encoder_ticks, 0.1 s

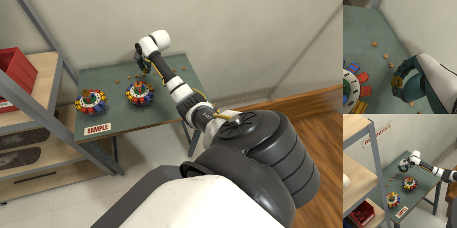R joints 35 26 76 26 -74 -6, 591 -417 911, 0 0 -100, 100 0 0, 22, tips 15 27 124, 24 65 125, 7 64 125, -10 43 56, -22 41 51. Torso joints 367. Base. Head -45 55. Camera 46 -52 1456, 39 -40 -83, -71 -71 1
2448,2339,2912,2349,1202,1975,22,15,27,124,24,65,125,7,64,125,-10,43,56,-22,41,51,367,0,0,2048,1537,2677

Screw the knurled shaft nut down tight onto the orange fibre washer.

2459,2338,2888,2351,1210,1965,7,16,44,119,23,57,123,6,54,121,-10,43,56,-21,41,51,367,-14,12,2024,1537,2677
